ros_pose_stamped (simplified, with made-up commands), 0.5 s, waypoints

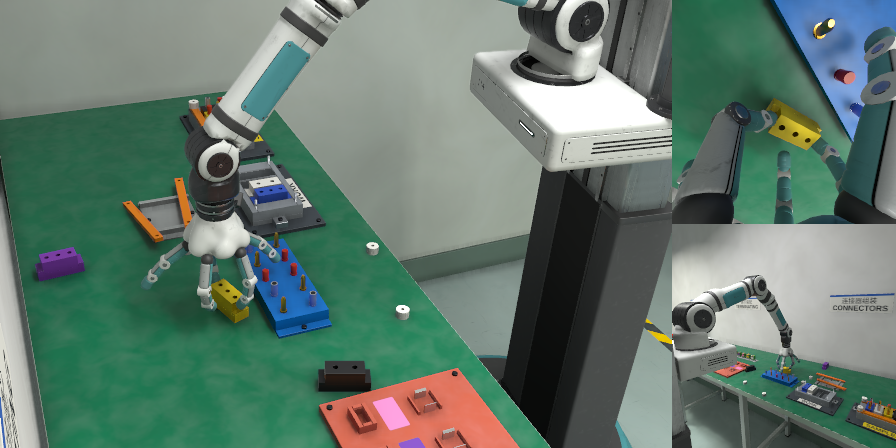R 667 104 43, 0 0 -100, -14 99 0, 58, tips 0 -26 145, 110 -36 130, 24 39 150, -23 31 146, -111 -36 129. Base. Camera 797 1233 884, -23 -81 -53, -97 26 3
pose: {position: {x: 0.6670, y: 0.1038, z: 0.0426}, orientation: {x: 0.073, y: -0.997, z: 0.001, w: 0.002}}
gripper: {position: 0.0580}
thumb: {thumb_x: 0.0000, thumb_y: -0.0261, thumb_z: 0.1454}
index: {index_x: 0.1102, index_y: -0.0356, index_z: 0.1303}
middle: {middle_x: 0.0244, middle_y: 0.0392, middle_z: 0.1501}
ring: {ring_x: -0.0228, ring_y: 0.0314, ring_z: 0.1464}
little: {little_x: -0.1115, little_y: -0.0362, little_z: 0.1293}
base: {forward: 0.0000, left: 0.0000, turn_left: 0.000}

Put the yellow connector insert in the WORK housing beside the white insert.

pose: {position: {x: 0.6462, y: 0.0497, z: 0.1013}, orientation: {x: -0.070, y: -0.998, z: 0.000, w: -0.001}}
gripper: {position: 0.0433}
thumb: {thumb_x: 0.0000, thumb_y: -0.0118, thumb_z: 0.1385}
index: {index_x: 0.1116, index_y: -0.0360, index_z: 0.1289}
middle: {middle_x: 0.0163, middle_y: 0.0219, middle_z: 0.1459}
ring: {ring_x: -0.0224, ring_y: 0.0311, ring_z: 0.1464}
little: {little_x: -0.1114, little_y: -0.0363, little_z: 0.1293}
base: {forward: 0.0000, left: 0.0001, turn_left: 0.000}
